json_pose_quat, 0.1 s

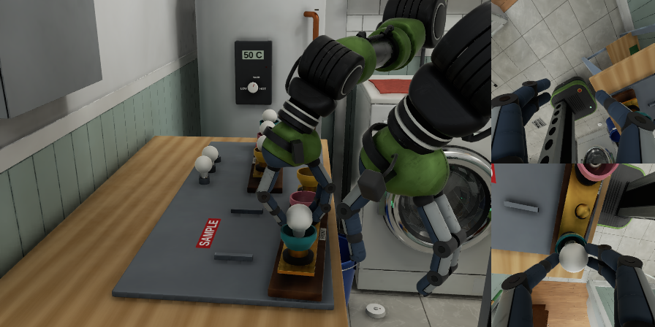R 384 248 134, -11 -3 -99, -95 -28 11, 36, tips 0 -27 145, 12 25 146, -12 26 146. L 277 486 190, 0 0 -100, 81 -59 0, 67, tips 0 43 145, 12 -42 147, -12 -41 147. Base. Camera 373 971 470, 12 -94 -33, -99 -13 -1
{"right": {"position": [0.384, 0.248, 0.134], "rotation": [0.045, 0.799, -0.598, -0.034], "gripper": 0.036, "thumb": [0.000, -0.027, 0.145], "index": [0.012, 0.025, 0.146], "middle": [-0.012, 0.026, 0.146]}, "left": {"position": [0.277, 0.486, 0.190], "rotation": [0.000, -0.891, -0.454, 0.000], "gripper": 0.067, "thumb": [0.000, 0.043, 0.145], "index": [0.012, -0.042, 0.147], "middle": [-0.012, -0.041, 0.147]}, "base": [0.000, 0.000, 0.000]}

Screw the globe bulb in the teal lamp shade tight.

{"right": {"position": [0.385, 0.247, 0.133], "rotation": [0.032, 0.610, -0.791, -0.042], "gripper": 0.021, "thumb": [0.000, -0.020, 0.143], "index": [0.012, 0.020, 0.145], "middle": [-0.012, 0.020, 0.145]}, "left": {"position": [0.277, 0.485, 0.190], "gripper": 0.068, "middle": [-0.012, -0.042, 0.147]}}
